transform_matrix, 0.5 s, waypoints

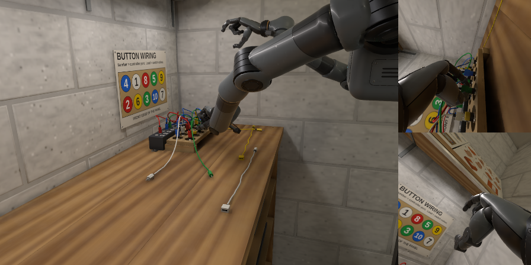R 577 -345 1292, 82 -1 -58, 58 1 82, 42, tips 17 6 119, 27 86 121, 6 44 75, -13 40 67. L 668 -224 927, 76 -4 -65, -30 86 -40, 1, tips 11 -35 122, 25 -59 124, 6 -45 64, -14 -43 56. Base. Camera 152 840 1226, 42 -87 -27, -90 -43 -2
right matrix: 0.004 0.577 0.816 0.577 1.000 0.005 -0.009 -0.345 -0.009 0.816 -0.577 1.292; gripper: 0.042; thumb: 0.017 0.006 0.119; index: 0.027 0.086 0.121; middle: 0.006 0.044 0.075; ring: -0.013 0.040 0.067
left matrix: -0.575 -0.304 0.760 0.668 -0.504 0.863 -0.036 -0.224 -0.645 -0.403 -0.649 0.927; gripper: 0.001; thumb: 0.011 -0.035 0.122; index: 0.025 -0.059 0.124; middle: 0.006 -0.045 0.064; ring: -0.014 -0.043 0.056
base: 0.000 0.000 0.000

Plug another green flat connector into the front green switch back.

right matrix: 0.004 0.579 0.815 0.579 1.000 0.005 -0.008 -0.345 -0.009 0.815 -0.579 1.291; gripper: 0.043; thumb: 0.017 0.007 0.118; index: 0.028 0.086 0.121; ring: -0.013 0.040 0.066
left matrix: -0.531 -0.291 0.796 0.666 -0.468 0.884 0.011 -0.224 -0.707 -0.366 -0.605 0.930; gripper: 0.000; thumb: 0.019 -0.055 0.115; index: 0.023 -0.038 0.115; ring: -0.014 -0.044 0.056
